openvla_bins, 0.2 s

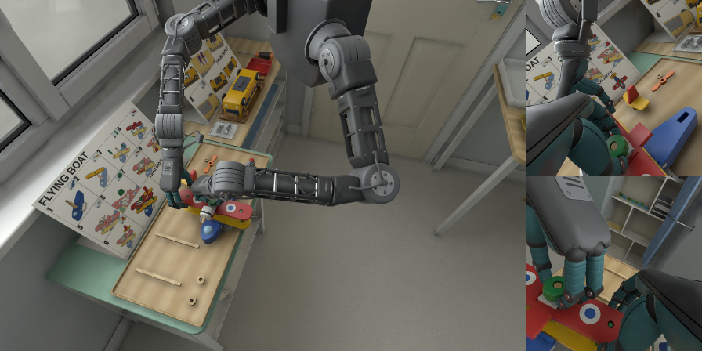R -238 66 904, 21 63 75, -29 77 -56, 47, tips 15 14 124, 24 76 125, 6 76 126, -10 43 56. L -150 73 869, 4 60 80, 84 41 -34, 26, tips 16 -28 124, 23 -69 125, 6 -69 124, -10 -40 63. Base. Camera 867, -3 -59 -81

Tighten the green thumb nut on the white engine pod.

128 128 128 128 128 128 85 128 128 128 128 128 128 128 128 128 128 128 128 128 128 129 131 174 193 31 128 130 128 128 128 128 128 129 128 128 128 127 128 128 128
